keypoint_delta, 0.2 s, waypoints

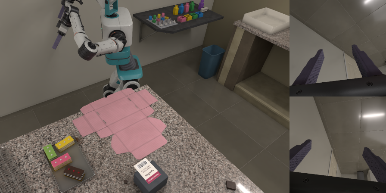R -601 770 1679, -50 85 -17, 33 0 -94, 128. L -531 768 1324, -53 85 -3, 6 0 -100, 70. Base. Camera 1044, 4 67 74, 100 -6 0

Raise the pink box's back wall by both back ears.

R501500499500499502498499501 L500499500500501500501501500 B602509596
